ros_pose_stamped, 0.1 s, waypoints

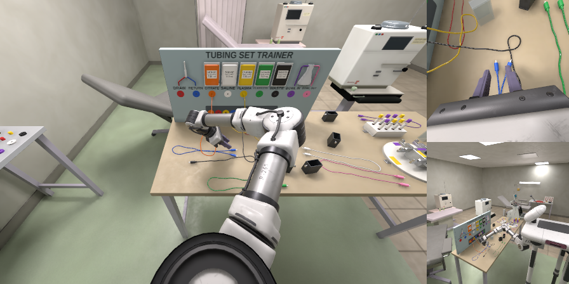R 793 -71 70, 11 -67 -74, -99 -16 0, 32. Base. Head 0 45. Camera 252 0 624, 71 0 -71, 0 -100 0
pose: {position: {x: 0.7931, y: -0.0712, z: 0.0704}, orientation: {x: 0.710, y: -0.603, z: 0.277, w: 0.236}}
gripper: {position: 0.0324}
base: {forward: 0.0000, left: 0.0000, turn_left: 0.000}
head: {pan: 0.001, tilt: 0.786}

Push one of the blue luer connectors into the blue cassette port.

pose: {position: {x: 0.8006, y: -0.0717, z: 0.0665}, orientation: {x: 0.714, y: -0.600, z: 0.277, w: 0.231}}
base: {forward: -0.0001, left: 0.0004, turn_left: 0.000}
head: {pan: 0.003, tilt: 0.786}
